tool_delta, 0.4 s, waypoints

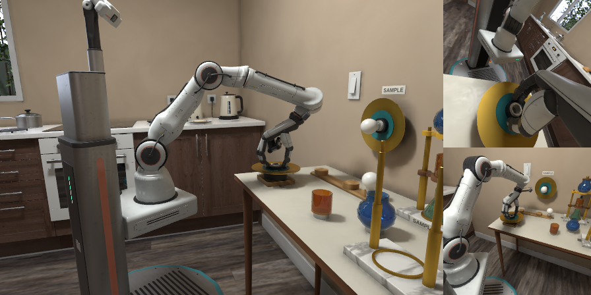R 214 287 1099, -1 100 -2, -95 -1 31, 48, tips 20 29 176, 34 96 177, 9 99 178, -14 61 79, -31 59 72. Base. Camera 366, -1 19 98, 100 3 0

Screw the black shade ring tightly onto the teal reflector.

R498503499500499486506t501497500i500504500m500503500r500500500l501500500 B500500500
